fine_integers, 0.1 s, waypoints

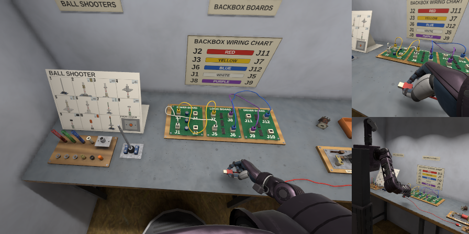R 271 -263 897, 17 59 -79, 96 -27 0, 4, tips 13 28 104, 13 51 105, 6 37 53, -8 34 48, -18 35 43. Base. Camera 121 -17 1525, 58 -11 -81, -19 -98 0
27061,-26329,89654,-21149,-16014,-7274,399,1294,2789,10416,1318,5147,10520,577,3749,5311,-797,3447,4831,-1806,3459,4320,0,0,0

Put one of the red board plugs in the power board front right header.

27103,-26375,90725,-21020,-16145,-7252,0,1494,4902,9543,1692,3107,9632,577,3767,5275,-802,3473,4814,-1762,3399,4356,-24,-82,5
